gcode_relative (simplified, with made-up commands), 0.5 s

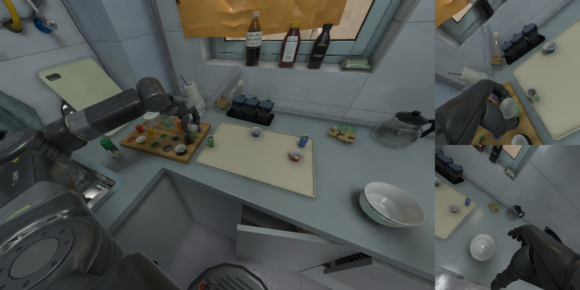R 444 -255 1054, 0 0 -100, 100 0 0, 96, tips 15 -12 123, 21 106 124, 4 106 125, -13 107 122, -28 104 102. L 477 404 912, 1 0 -100, -99 -13 -1, 37, tips 15 -21 124, 24 -72 125, 6 -73 125, -10 -43 56, -22 -42 51. Base. Head 32 37. Camera 144 46 1273, 58 42 -70, 52 -85 -8

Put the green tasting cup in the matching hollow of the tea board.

T1 G91 G1 X-0.4 Y0.5 Z0.3
T2 G91 G1 X-57.2 Y102.6 Z-1.1 A-0.1 B-0.1 C11.6 S21.8
